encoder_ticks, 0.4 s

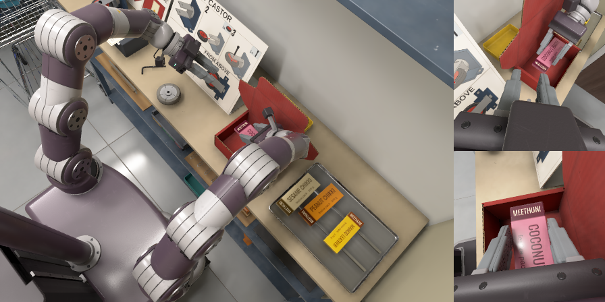R joints 1 41 15 83 -123 -55 -128, 533 -44 116, 5 69 -72, 100 -7 1, 51. L joints 16 26 -1 107 -112 -60 57, 521 131 268, 36 -74 -57, -90 -44 0, 26. Torso joints 708. Base. Camera 104 -296 1073, 31 25 -92, 71 -71 5
2061,2519,2214,2994,653,1421,592,51,2226,2343,2041,3264,777,1361,2693,26,708,0,0,2048

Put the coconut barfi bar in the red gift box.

2061,2537,2226,2987,667,1433,568,41,2226,2344,2041,3263,777,1361,2693,26,708,0,0,2048
